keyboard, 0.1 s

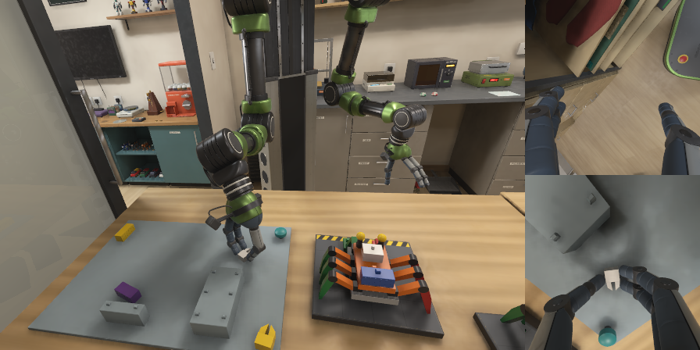R -75 434 432, -9 100 -3, -70 -4 71, 19, tips 0 -18 146, 12 17 147, -12 17 147. L 473 514 803, 19 91 -38, -40 42 81, 126, tips 0 75 145, 12 -74 147, -12 -74 147. Base. Camera 1312, -4 48 87, 100 8 0

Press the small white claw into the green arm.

R> x17 thumb 0 2 0 index 0 -2 0 middle 0 -2 0
